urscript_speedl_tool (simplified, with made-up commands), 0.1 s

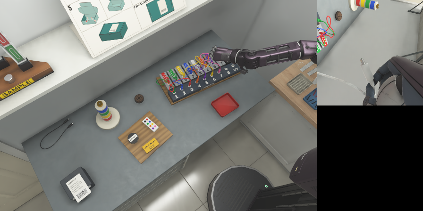R 250 901 706, -18 49 85, -98 0 -21, 0, tips 13 35 90, 16 41 92, 5 38 52, -8 36 47, -19 36 43. Base. Camera 1261, -2 91 42, 100 2 0

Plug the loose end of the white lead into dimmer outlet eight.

speedl(in_tool([0.165, -0.172, -0.066, -0.05, 0.90, -0.03]), a=5)
rq_move(255)
set_thumb([0.004, 0.018, -0.020])
set_index([0.004, -0.021, -0.020])
set_middle([0.000, 0.000, 0.000])
set_ring([0.000, 0.000, 0.000])
set_little([0.000, 0.000, 0.000])
set_base([0.000, 0.000, 0.00])
